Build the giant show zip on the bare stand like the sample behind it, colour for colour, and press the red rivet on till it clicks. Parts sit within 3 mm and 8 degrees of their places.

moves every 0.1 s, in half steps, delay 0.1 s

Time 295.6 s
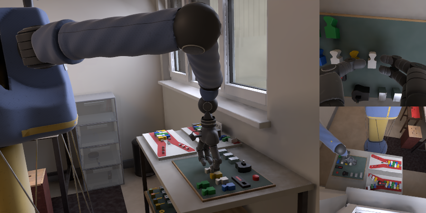C512 R543627518499600500475500597030t500473659i515526661m485526661e519489429

Ri500494500m500494500
Rt500502500i500494500m500494500
Rt500503500i500494500m500494500
Rt500504500i500494500m500494500
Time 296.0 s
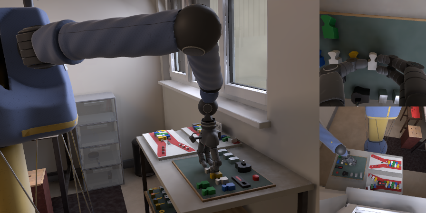C512 R542628518500600500475500597021t500476659i515519661m485519661e519490429

Rt500504500i500494500m500494500
Rt500501499i500499499m500499499
R497502503t500503497i500499498m500498498
hold
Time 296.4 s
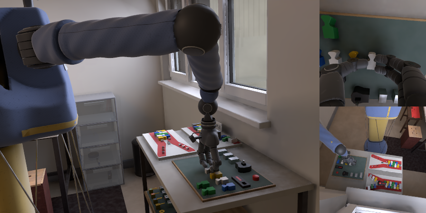C512 R543628518500600500475500597016t500477660i515515661m485516661e519490429

Rt500505497i500496498m500495498
Rt500506498
hold
hold
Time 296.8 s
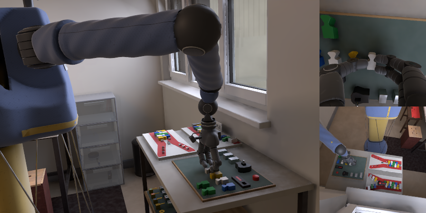C512 R543628518500600500475500597016t500477659i515515660m485516660e519490429

R496492507
R492482517
R481476547
R467478576e518494533
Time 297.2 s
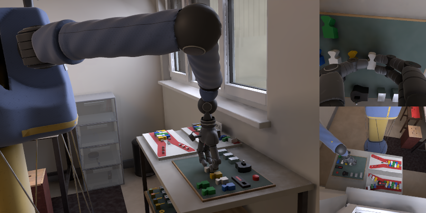C512 R542627519500600500475500597016t500478659i515515660m485516661e519489430

R461482595e528492556
R460484602
R459484606
R457488605
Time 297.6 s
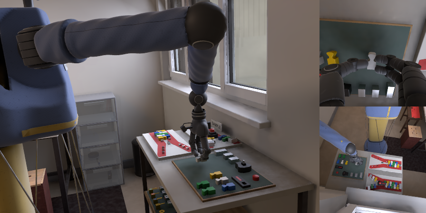C512 R535622538500600500475500597016t500478659i515515660m485516661e527487446

R457488605e522502570
R457488605e520502573
R459488606e517504570
R456492606e514506570
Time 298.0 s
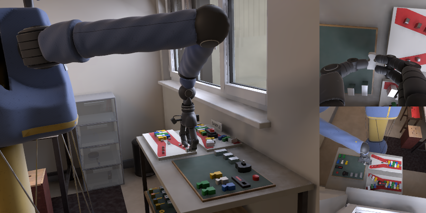C512 R526619561500600500476500597016t500478659i515515660m485516661e533487468

R457496608e511510570
R457500608e507514578
R457500608e504516575
R457500608e501514575
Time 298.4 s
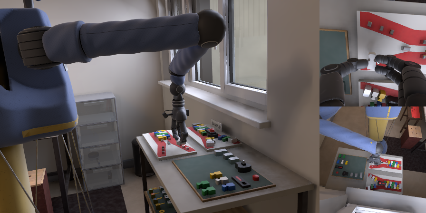C512 R516618585499600500475500597016t500478659i515515660m485516661e537488493

R456504606e497516577
R459504606e494512574
R461508595t500506497m500494497
R469502580
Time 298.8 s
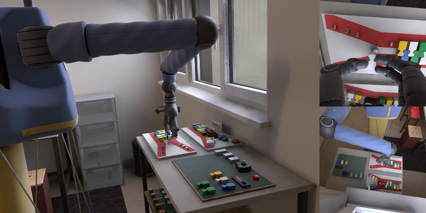C512 R507619609499600500476500597016t500478659i515515660m485516661e535490518

R477502557
R484504535
R491502516
hold
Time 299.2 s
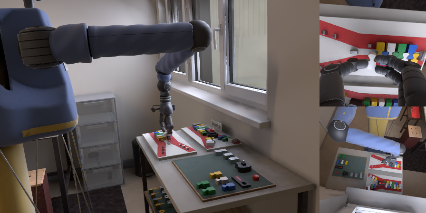C512 R502619622499600500476500597016t500478659i515515660m485516661e533493531

R499502501
hold
hold
hold
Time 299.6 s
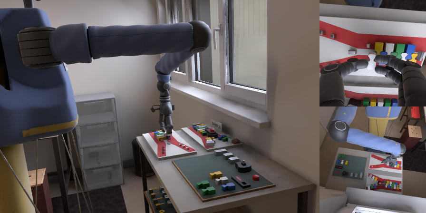C512 R502620622500600500475500597016t500478659i515515660m485516661e533493532

R499502501
R497508503
R497512503501498499500
R497512503
R496510502
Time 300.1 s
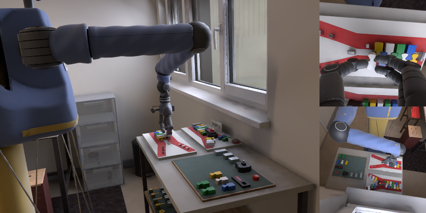C512 R502621623500600501475499597016t500478659i515515660m485516661e533494532

R496510504
R496510504
R497512503
R497512503
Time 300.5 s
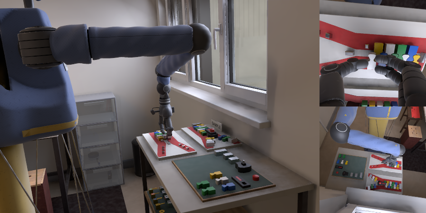C512 R502623623500600501475499597016t500478659i515515660m485516661e533495532

R497512503
hold
hold
hold
